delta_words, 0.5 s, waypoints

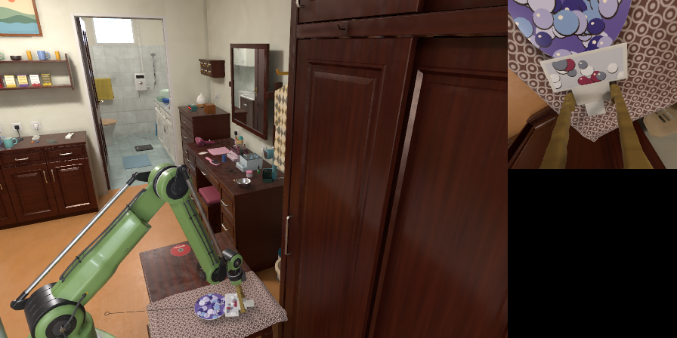R -51 1130 1149, 18 98 2, -9 0 100, 71. Camera 1782, 0 37 93, 100 0 0

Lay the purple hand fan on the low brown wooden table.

R down 12 cw 1 close 8
